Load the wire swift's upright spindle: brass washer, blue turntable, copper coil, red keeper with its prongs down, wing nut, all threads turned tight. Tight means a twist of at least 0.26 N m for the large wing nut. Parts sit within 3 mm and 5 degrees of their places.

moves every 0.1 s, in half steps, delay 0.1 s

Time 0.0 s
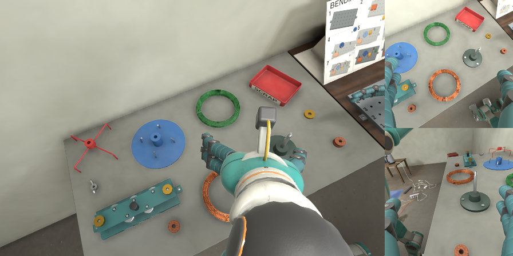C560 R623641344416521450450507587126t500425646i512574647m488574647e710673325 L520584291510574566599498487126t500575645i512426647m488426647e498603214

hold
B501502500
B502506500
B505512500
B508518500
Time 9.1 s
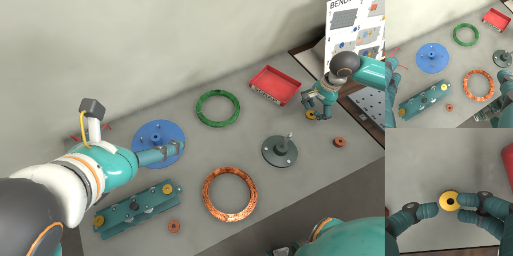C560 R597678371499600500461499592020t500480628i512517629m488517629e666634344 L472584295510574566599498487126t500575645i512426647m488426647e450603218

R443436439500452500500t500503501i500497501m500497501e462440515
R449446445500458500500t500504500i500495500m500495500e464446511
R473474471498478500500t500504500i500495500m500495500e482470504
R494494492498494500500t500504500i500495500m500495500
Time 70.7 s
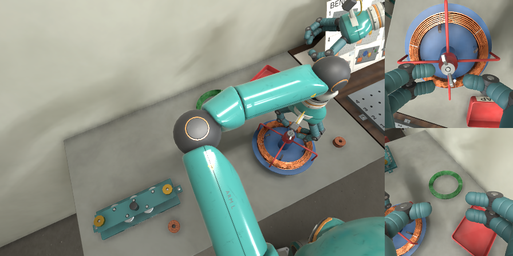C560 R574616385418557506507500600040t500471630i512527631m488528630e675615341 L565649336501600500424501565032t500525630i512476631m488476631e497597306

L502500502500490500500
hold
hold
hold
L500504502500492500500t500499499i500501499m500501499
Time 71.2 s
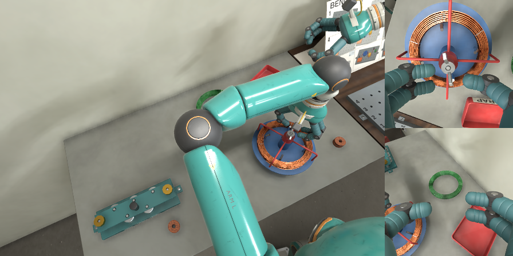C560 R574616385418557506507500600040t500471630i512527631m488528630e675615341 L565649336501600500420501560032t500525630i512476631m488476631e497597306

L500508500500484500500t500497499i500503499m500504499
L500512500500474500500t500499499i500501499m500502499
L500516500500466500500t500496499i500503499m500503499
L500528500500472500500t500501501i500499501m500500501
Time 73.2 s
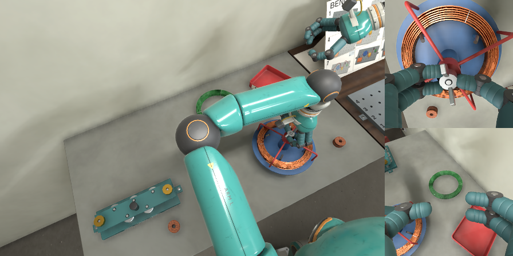C560 R574616385418557506507500600040t500471630i512527631m488528630e675615341 L566659337501600499473501596012t500516629i512488630m488486630e497605308

L500500500500608500500e502504502
L500500498498608500500
L500500500498600500500t500487492i500512493m500512493
L500500500500564500500t500485491i500514493m500512493
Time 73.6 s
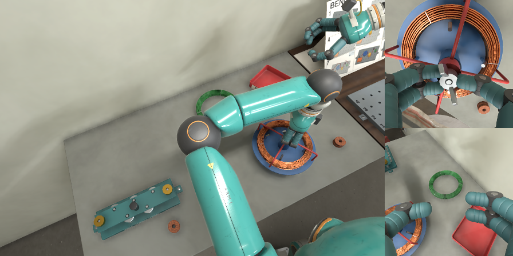C560 R574616385418558506507500600040t500471630i512527631m488528630e675616341 L566659337500600499550501586012t500516629i512487630m488488630e497607308

Lt500483489i500516491m500513492
L498500500500508500500i500518490
hold
hold
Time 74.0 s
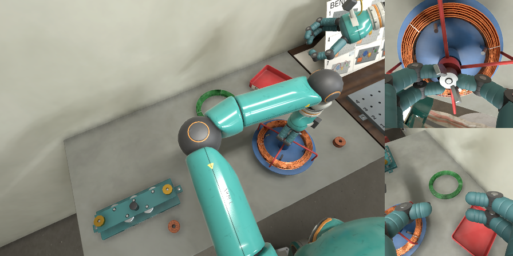C560 R574616385418557506507500600040t500471630i512527631m488528630e675616341 L566659336500600499572501570012t500516629i512485631m488489630e498608309

L498500500500502500500t500487492i500514493m500509494
Lt500495497i500505498m500503498
Lt500501500i500499500m500499500
L498498502t500502500i500498500m500498500
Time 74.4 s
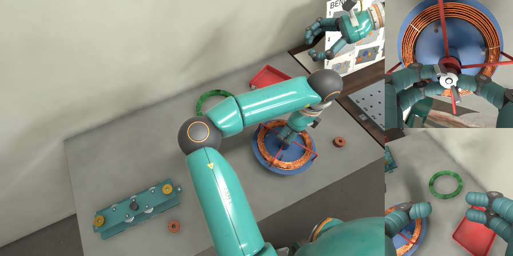C560 R574616385418557506507500600040t500471630i512527631m488528630e675616341 L566659336500600499571501570013t500517629i512485631m488489630e498608309

L498498502500502500500t500503500i500497500m500496500
L498498500t500504500i500496500m500495500
L498490500t500512501i500488499m500485500
L500480500t500512501i500486499m500485500
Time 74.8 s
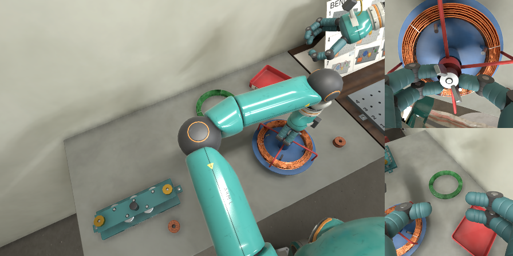C560 R574616385418557506507500600040t500471630i512527631m488528630e675616341 L566659336500600499572501570020t500520629i512481631m488485630e497608308

L500464502i500490500m500488500
L496452502500500498500t500503500i500496500
L482450508496500488500
L466454513492500478500
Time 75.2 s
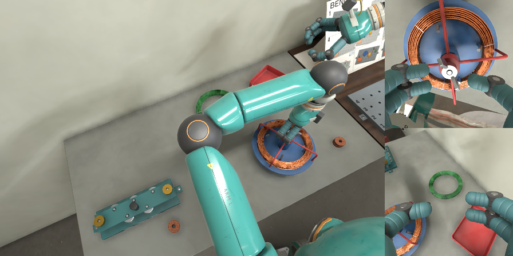C560 R574616385418557506507500600040t500471630i512527631m488528630e675616341 L565652337500600499572501569044t500532630i512469631m488471631e498604308

L444466519487500466500
L431474526483500456500
L419480532479500450500
L415480534479500446500
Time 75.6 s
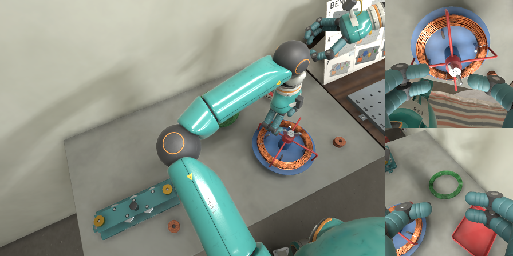C560 R574616385418557506507500600040t500471630i512527631m488528630e675616341 L555643340524597490571490570044t500531630i512470631m488470631e485608302

L417482532479500448500
L425484530481500452500
L439486523485500460500
L452490519487500468500
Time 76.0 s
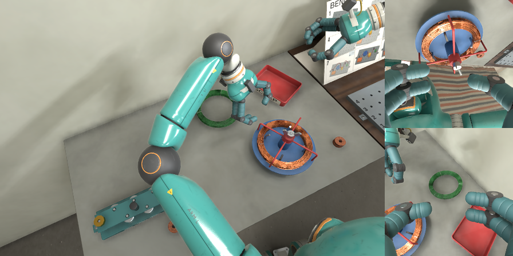C560 R574616385418557506507500600040t500471630i512527631m488528630e675616341 L538639347558578477564474572044t500531630i512470631m488470631e475617296

L468494513492500478500
L482496506494500488500
L492498502
L498500500500500498500
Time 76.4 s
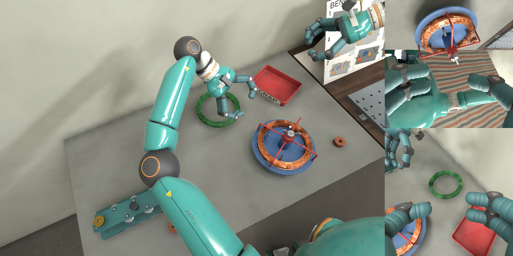C560 R574616385418557506507500600040t500471630i512527631m488528630e675616341 L530637350571565472558468574044t500531630i512470631m488470631e475621296

hold
hold
hold
hold
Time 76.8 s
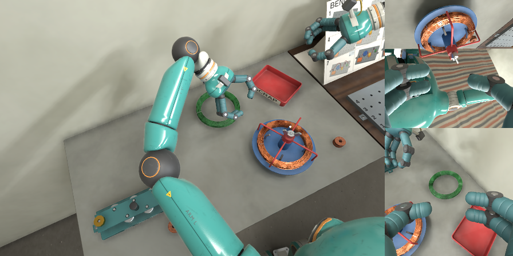C560 R574616385418557506507500600040t500471630i512527631m488528630e675616341 L530637350572564472558467574044t500531630i512470631m488470631e474621296

hold
hold
hold
hold
